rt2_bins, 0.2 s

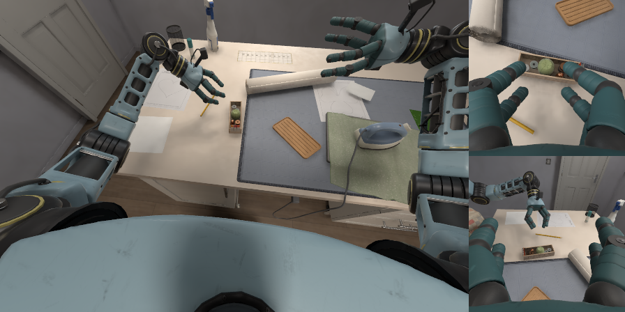R 545 -173 322, 17 97 -15, 98 -15 11, 112, tips 19 -66 131, 19 66 131, -19 66 131, -19 -66 131. L 569 125 134, 12 -72 -69, -97 -24 9, 43, tips 19 27 132, 19 -32 131, -19 -33 131, -19 27 131. Camera 118 8 534, 45 6 -89, 12 -99 0

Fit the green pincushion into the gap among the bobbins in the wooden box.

1 128 128 128 128 128 128 0 128 128 128 128 128 128 128 128 128 128 128 128 128 128 128 128 128 128 157 128 128 128 128 128 128 128 128 128 128 128 128
